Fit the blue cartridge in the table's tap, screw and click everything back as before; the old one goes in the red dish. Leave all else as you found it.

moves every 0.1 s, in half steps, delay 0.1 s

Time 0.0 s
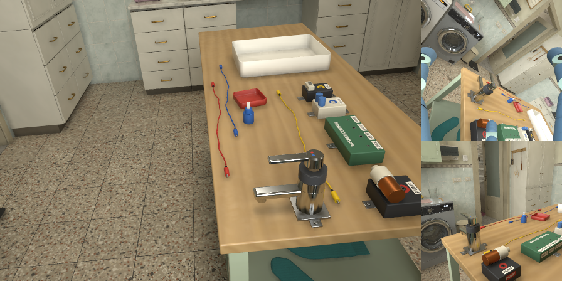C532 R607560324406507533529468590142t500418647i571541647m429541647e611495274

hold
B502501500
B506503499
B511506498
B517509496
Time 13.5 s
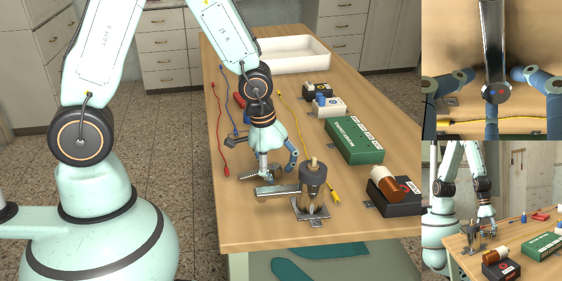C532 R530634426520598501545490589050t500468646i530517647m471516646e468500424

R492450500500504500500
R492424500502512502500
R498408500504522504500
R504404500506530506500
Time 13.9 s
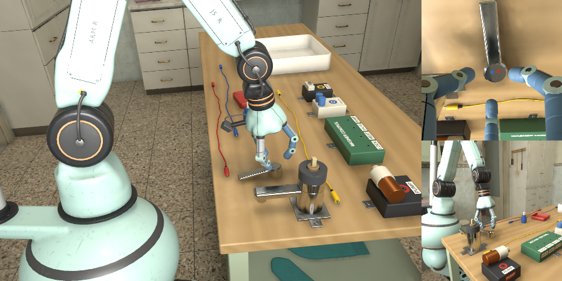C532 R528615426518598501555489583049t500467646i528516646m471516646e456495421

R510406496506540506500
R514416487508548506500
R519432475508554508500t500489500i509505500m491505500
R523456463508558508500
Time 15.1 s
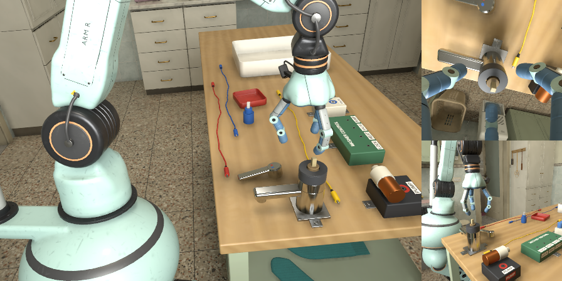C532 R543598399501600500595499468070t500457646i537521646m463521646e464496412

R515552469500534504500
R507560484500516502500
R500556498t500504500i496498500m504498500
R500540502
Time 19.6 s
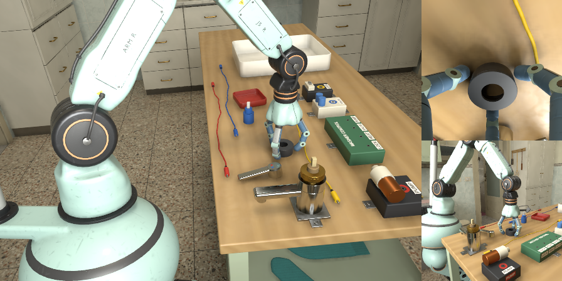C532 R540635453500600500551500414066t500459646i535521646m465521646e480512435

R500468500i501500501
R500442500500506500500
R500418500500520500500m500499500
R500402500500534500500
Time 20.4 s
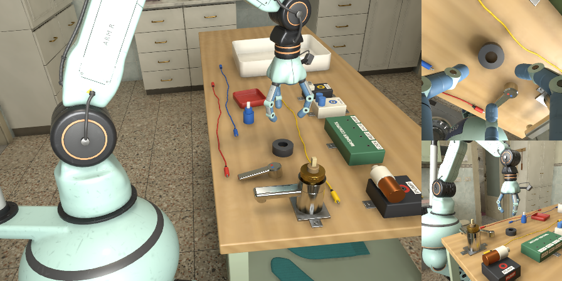C532 R540600449500600500500500400055t500464645i530517645m469518645e465500428

R506460444500564500500t500499501i501501501m499500501
R504480430498564500500
R505494422498562500500
R507498416500564500500m499501500
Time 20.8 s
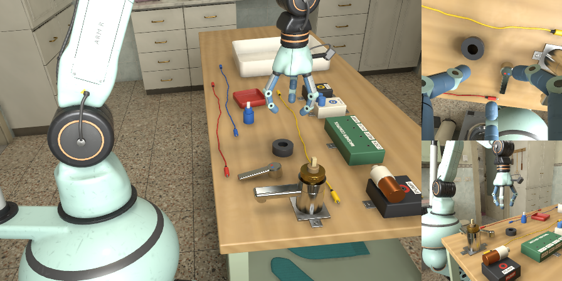C532 R541596434500600500453500412061t500461647i533519647m466519647e463497422

R507500416500566500500
R507500416498566500500
R507502416498564502500
R507502418498562502500
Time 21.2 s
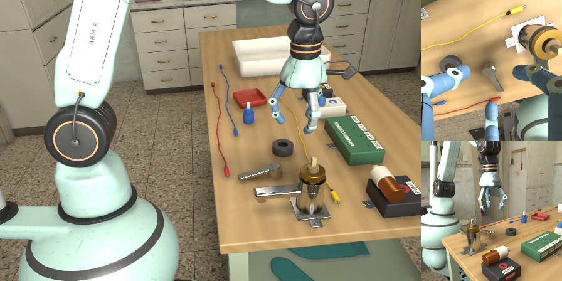C532 R542596415500600501416500445062t500461647i533519647m466519647e464496417

R507500416498564500500
R505508418498562500500
R505524426498556500500
R506542444498544500500
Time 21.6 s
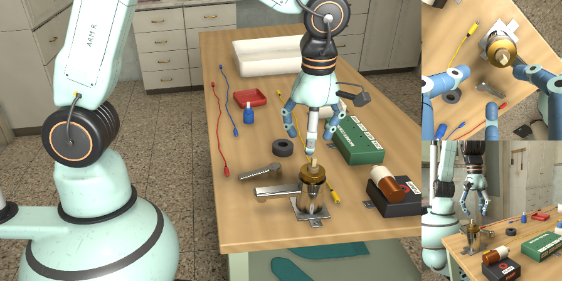C532 R544600398500600500401500487062t500461647i533519647m466519647e467497411

R503560472498522500500
R500562494t500506500i495497500m504498500
R500546502
R500528502t500506500m504497500
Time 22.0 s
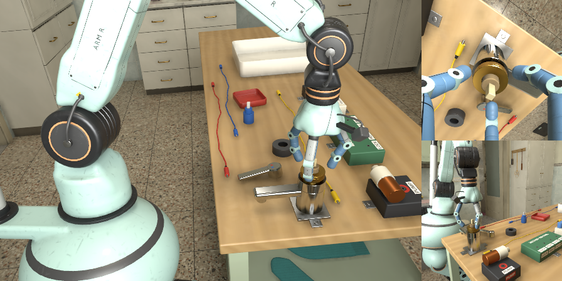C532 R544610396499600500400499493054t500465647i530518647m469518647e473500410

R500514500t500506500i495497500m504497500
Rt500506500i495497500m504498500
Rt500500499i495497500m505498500
Rt500503499i499499500m501500500
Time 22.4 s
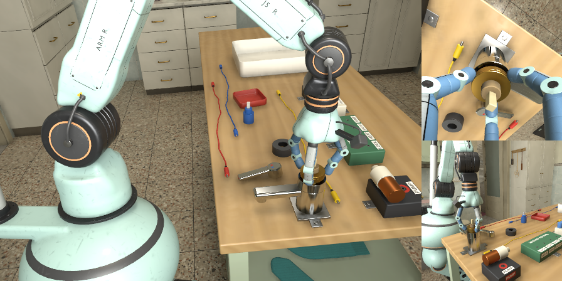C532 R544612396500600500400500493046t500468647i526515647m472516647e474500410

R498502500t500511497i490494496m510494497
Rt500520493i480489490m519489491
Rt500525490i473484485m527484486
hold
R498498500500480500500
R498498500502438500500
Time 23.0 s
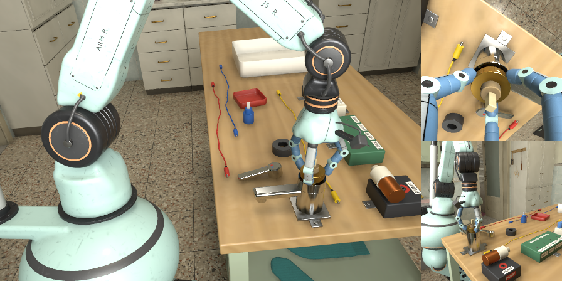C532 R544612396500600500401500487043t500469647i524514646m474515646e474500410

R498500500502404500500
R498500502500394500500
R498498502500394500500
R498498500500390500500
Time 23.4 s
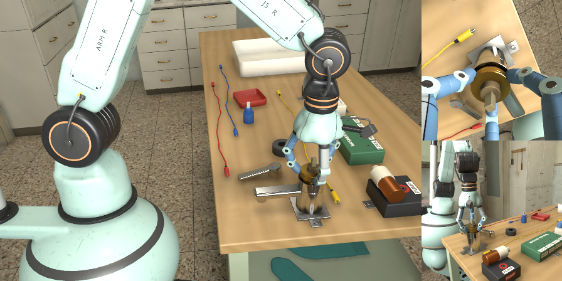C532 R544612396500600500436500423043t500469647i525514646m475515646e474500410

R498500500500390500500m524483487
R496498500500390500500
R496498500502390502500
R496500500502392502500
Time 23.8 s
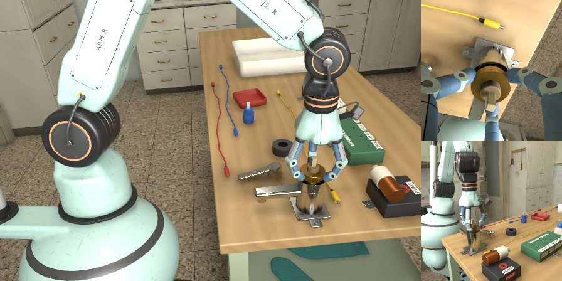C532 R544612396500600500514500401043t500469647i524515646m474514646e474500410

R496500500500392500500
R496498500500392500500
R496498500500392500500
R496500498500392500500i475481486m525486487
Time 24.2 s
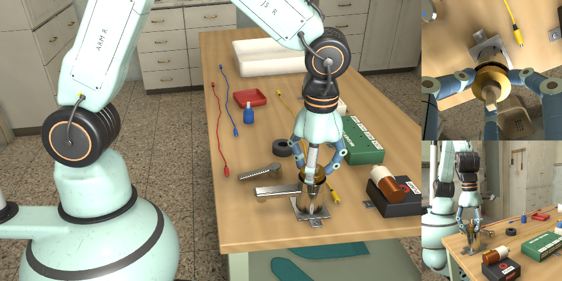C532 R544612396500600500575500434043t500470647i524516646m474513646e474500410

R496498498500392502500
R496498498500390502500
R498500498502390500500
R498500498502392500500
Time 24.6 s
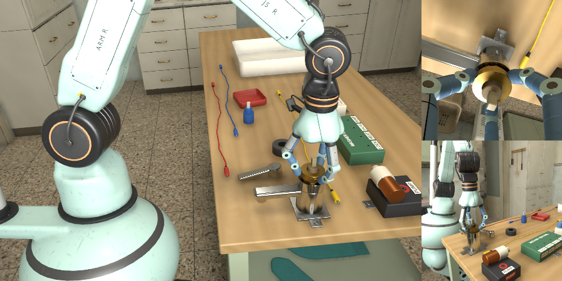C532 R544612396500600500598500519043t500471647i525516646m475514646e474500410

R498498498500390500500
R498498498500390500500i475480485
R498500498500390500500
R498500498500392500500
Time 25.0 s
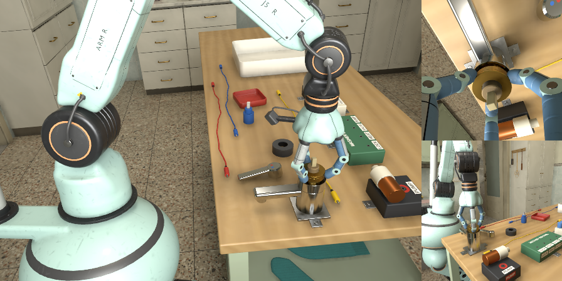C532 R544612396500600500552500585043t500471647i525516646m474515646e474500410

R498498498500392500500
R498498498500390500500
R498500498500390500500
R498500498500392500500i475479485
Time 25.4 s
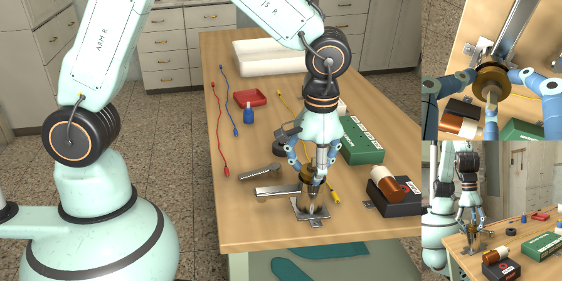C532 R544612396500600500474500597043t500470647i524516646m474514646e474500410

R498498498500390500500
R498498498500392500500
R498500498500412500500t500513495i486488493m515492494
Rt500501500i498499500m502499500
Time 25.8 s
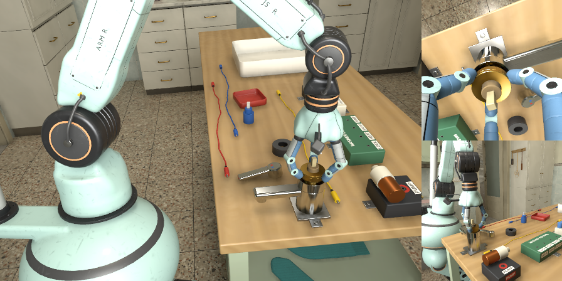C532 R544612396500600500415500552043t500470647i524516646m474514646e474500410

R498500498500510500500t500498500i502501500m499501500
R500500498500558500500t500497500i504502500m497502500
R500500500500590500500t500497500i504502500m497502500
R500500500500600500500i503502500
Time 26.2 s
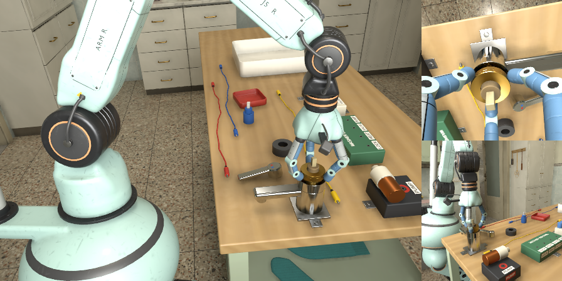C532 R544612396500600500439500579051t500466647i528518647m470516647e474500410

R500500500500600500500i502501500
R500500500500600500500i502500500
R500500500498600500500m500501500
R500500500498600500500
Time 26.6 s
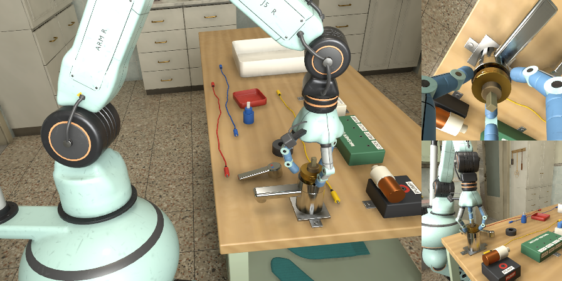C532 R544612396500600500500500600054t500465647i530518647m469517647e474500410

R500500500500600500500
R500500500500598500500
R500500500500600500500
R500500500500600500500
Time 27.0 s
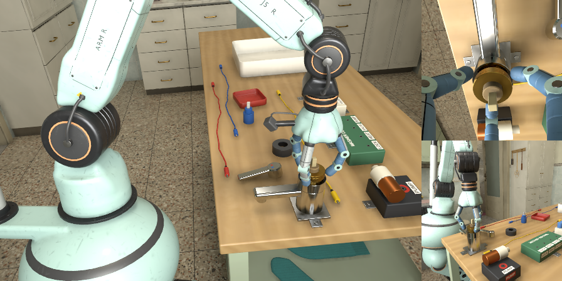C532 R544612396500600500576500565054t500465647i530518647m470518647e474500410

R500500500500602500500
R500500500500602500500
R500500500500600500500
R500500500500600500500
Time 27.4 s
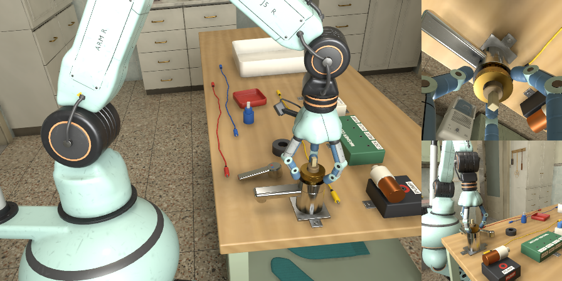C532 R544612396500600500600500503054t500465647i530518647m470518647e474500410

R500500500500598500500
R500500500500598500500
R500500500500600500500
R500500500500600500500
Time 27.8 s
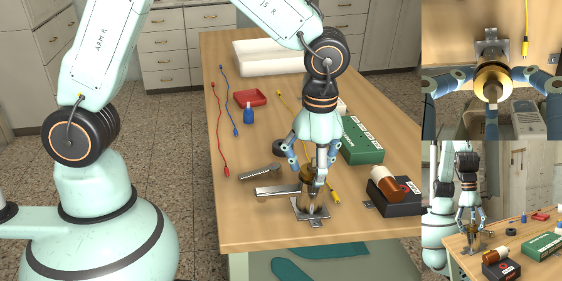C532 R544612396500600500568500427054t500465647i530518647m470518647e474500410

R500500500500600500500
R500500500498600500500
R500498500498600502500t500506500i496497500m504497500
R500498500500600500500
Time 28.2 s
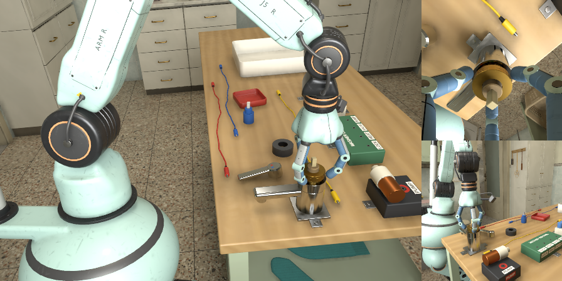C532 R544612396500600500508500400054t500465647i530518647m470518647e474500410

R500500500500580500500t500506500i496497500m504497500
R500500500500540500500t500501499i499500500m505498500
Rm505498500
Rt500506498i495497498m504498498
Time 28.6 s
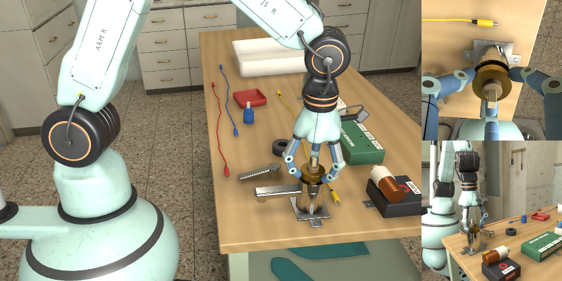C532 R544612396500600500462500408047t500468647i528516647m474515647e474500410

Rt500516495i484491494m514492494
R500500498500480500500t500523491i475485488m523487488
R500500498500440500500t500525490i472483486m526485486
R500500498500410500500i474483486
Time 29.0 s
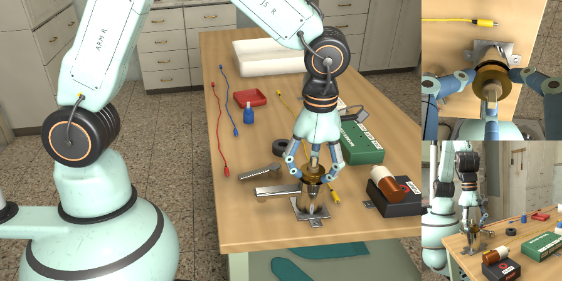C532 R544612396500600500482500402043t500470647i526516646m475513646e474500410

R500500498500402500500i474482486
R500500500500400500500
R500498500502400500500
R500498500502400500500
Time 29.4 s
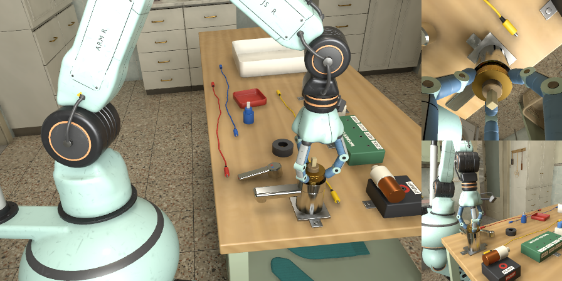C532 R544612396500600500555500417043t500470647i526516646m475514646e474500410

R500500500500400500500
R500500500500400500500i475481486
R498498500500400500500
R498498500500400500500
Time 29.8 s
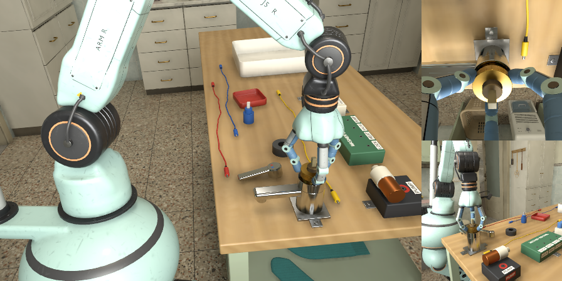C532 R544612396500600500595500469043t500471647i526517646m476514646e474500410

R498500502500400500500
R498500502502398500500
R498498500502398502500i475480485
R498498500500400500500
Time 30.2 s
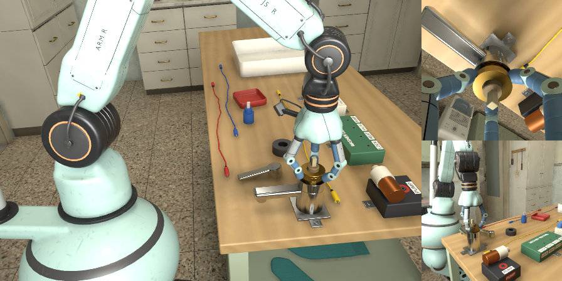C532 R544612396500600500585500552043t500471647i526517646m475514646e474500410

R496500502500400500500
R496500500500398500500
R496498500500398500500i476479486m527485486
R496498500500400500500
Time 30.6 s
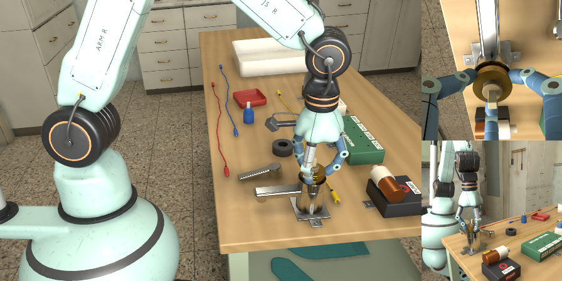C532 R545612396500600500535500594043t500471647i526517646m475514646e474500410

R496500500500398502500
R496500500500398502500
R496498498500400500500
R494498498502400500500
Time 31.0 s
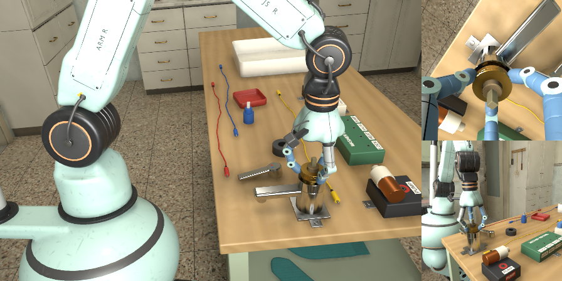C532 R545612396500600500451500587043t500471647i526516646m475514646e474500410

R496500498500400500500
R496500498500420500500t500513496i486488494m516492494
R496498496500460502500t500501500i499499500m502499500
R498500496500512502500t500498500i502501500m499501500
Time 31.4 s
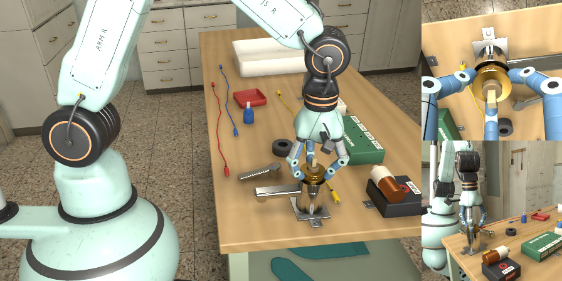C532 R544612396500600500413500549044t500470647i525516646m474514647e474500410

R498500496500560500500t500497500i504502500m498502500
R498500498500590500500t500496499i505502499m496502499
R500500500498600500500i503501500m497501499
R502500500498602500500i502500500m497501499
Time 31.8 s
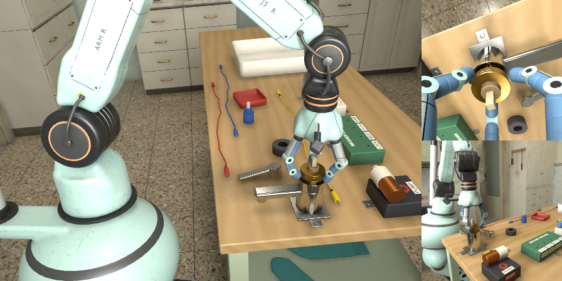C532 R544611396500600500446500584053t500465647i530518646m470517647e474500410

R500500500500600500500m499501500
R500500500500600500500
R500500500500600500500
R500500500500600500500m501500500
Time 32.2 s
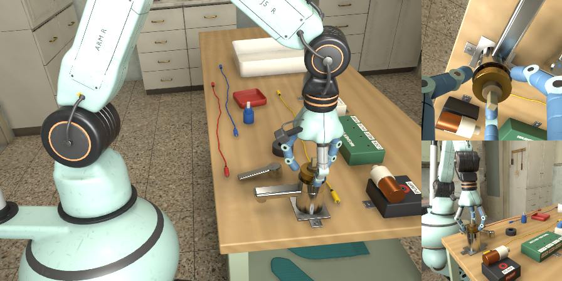C532 R544612396500600500519500598055t500464646i531518646m469518646e473500410

R500500500500600500500
R500500500500602500500
R500500500500600502500
R500500500500600502500
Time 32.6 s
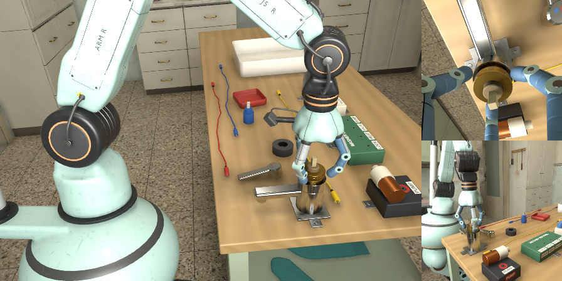C532 R544611396500600500587500549055t500464646i531518646m469518646e474500410

R500500500500600500500
R500500500500600500500
R500500500498600500500
R500500500498600500500
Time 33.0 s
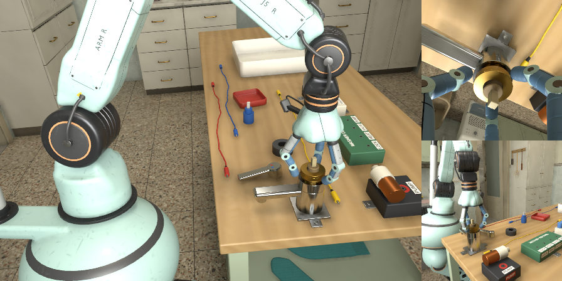C532 R544612396500600500597500475055t500464646i531518646m469518646e474500410

R500500500500598500500
R500500500500600500500
R500500500500602500500
R500500500500600500500
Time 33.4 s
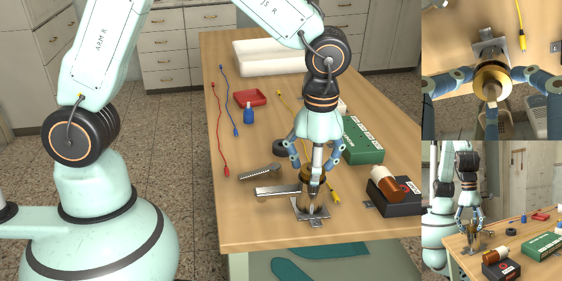C532 R544612396500600500553500415055t500464646i531518646m469518646e474500410

R500500500498600500500
R500500500498600500500t500504500i496498500m504498500
R500500500500600500500
R500500500500580500500t500504500i496498500m504498500
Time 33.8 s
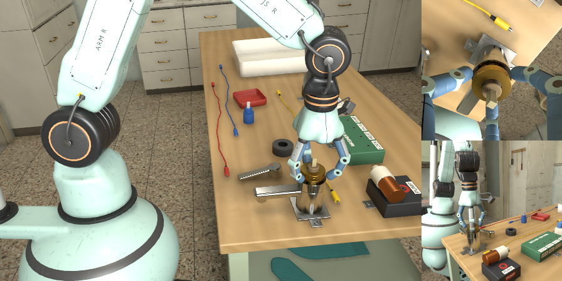C532 R544612396500600500479500402050t500467646i528517646m472517646e474500410

R500500500500540500500t500499500i496498500m504498500
R500500500500510500500t500499500i501500500m504498500
Rt500503499i497498499m502498499
Rt500512497i486492495m512492495
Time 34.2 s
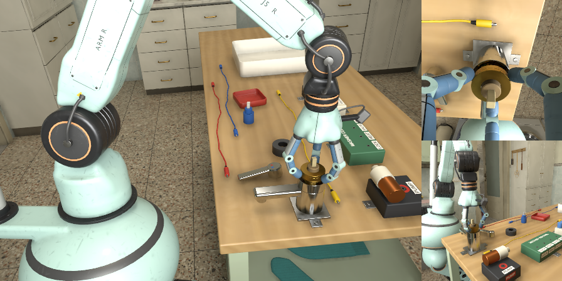C532 R544611396500600500462500408047t500467646i528516647m474516647e474500410

R500500500500480500500t500520493i476486489m522487489
R500500500500440500500t500522491i473484486m526485486
R500500500500412500500i475484486
R500498500500400500500
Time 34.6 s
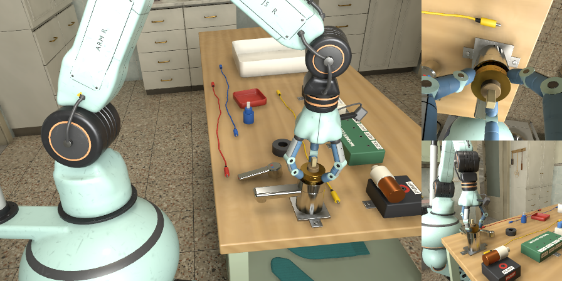C532 R544612396500600500491500400043t500469646i525516646m475514646e474500410

R500498500500398500500m525486487
R498498500502400500500
R498498500502400500500
R498498500500400500500
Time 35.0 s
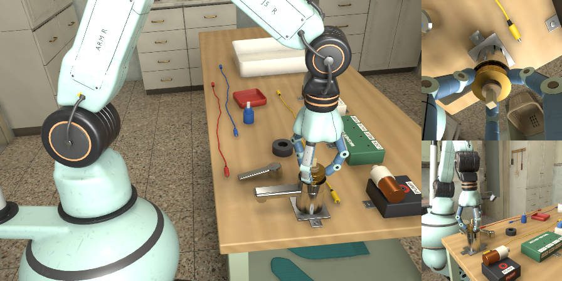C532 R544612396500600500570500429043t500470646i525516646m476515646e474500410

R498498500500400500500
R498498500500400500500
R498498500500398500500
R498498500500398502500
